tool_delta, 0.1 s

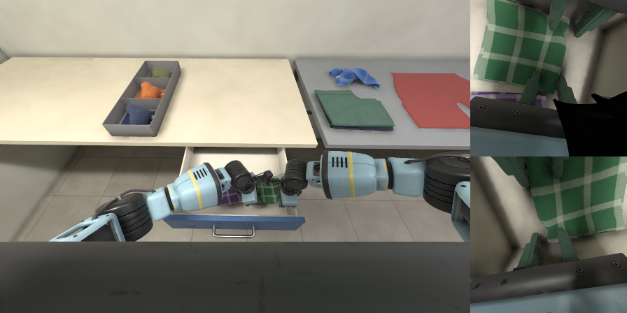R 183 657 263, 0 100 2, 0 -2 100, 29. L 93 661 272, 42 91 -1, 1 -1 -100, 29. Base. Head 0 54. Camera 1353, 0 81 59, 100 0 0

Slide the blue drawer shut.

R500494499502500500501 L500513499490501496500
